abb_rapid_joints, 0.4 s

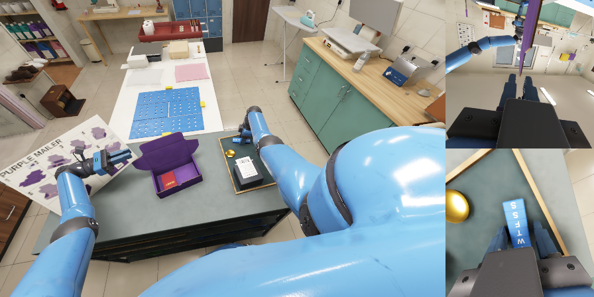R joints 23 47 31 12 -77 -87, 642 -423 26, 10 18 -98, 87 -49 0, 50. L joints 18 41 41 88 -106 82, 629 157 244, 3 -100 0, 100 3 0, 16. Torso joints 760. Base. Camera 87 -49 819, 55 -24 -80, -42 -91 -1
T_ROB_R: MoveAbsJ [23.4,47.3,30.9,11.5,-77.4,-86.5], vmax, fine, tool0;
T_ROB_R: g_MoveTo 50.2;
T_ROB_L: MoveAbsJ [17.7,41.5,40.5,88.2,-106.1,82.3], vmax, fine, tool0;
T_ROB_L: g_MoveTo 16.2;
Set_torso [759.9];
Set_base [0.0,0.0,0.0];

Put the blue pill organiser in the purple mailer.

T_ROB_R: g_MoveTo 29.2;
Set_base [-0.2,0.0,0.0];
